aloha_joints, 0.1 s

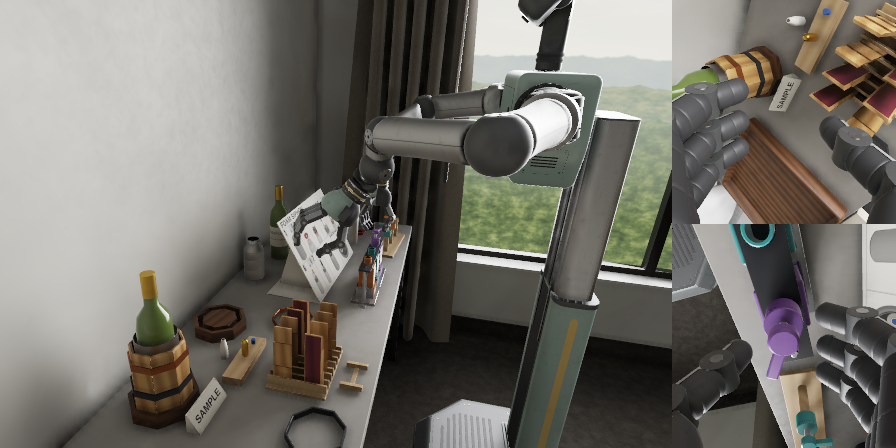R joints 80 35 -101 101 -74 -12 165, 487 -167 981, 1 0 -100, 98 -18 1, 43, tips 0 -31 145, 23 29 147, 0 30 146, -23 29 147. L joints 85 72 -92 121 -66 -39 153, 565 381 1132, 59 18 -79, -73 -30 -61, 48, tips 0 34 145, 23 -32 147, 0 -32 147, -23 -32 147. Torso joints 916. Base. Camera 299 1258 1533, 21 -91 -36, -97 -24 3
[1.481, 1.253, -1.603, 2.119, -1.156, -0.681, 2.669, 0.38, 0.000, 0.034, 0.145, 0.023, -0.032, 0.147, 0.000, -0.032, 0.147, -0.023, -0.032, 0.147, 1.394, 0.619, -1.770, 1.762, -1.295, -0.209, 2.880, 0.34, 0.000, -0.031, 0.145, 0.023, 0.029, 0.147, 0.000, 0.030, 0.146, -0.023, 0.029, 0.147, 0.916, 0.000, 0.000, 0.000]

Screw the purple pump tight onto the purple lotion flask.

[1.483, 1.252, -1.602, 2.119, -1.160, -0.678, 2.671, 0.38, 0.000, 0.034, 0.145, 0.023, -0.032, 0.147, 0.000, -0.032, 0.147, -0.023, -0.032, 0.147, 1.454, 0.608, -1.834, 1.777, -1.269, -0.172, 2.506, 0.34, 0.000, -0.031, 0.145, 0.023, 0.029, 0.146, 0.000, 0.030, 0.146, -0.023, 0.029, 0.147, 0.915, 0.000, 0.000, 0.000]
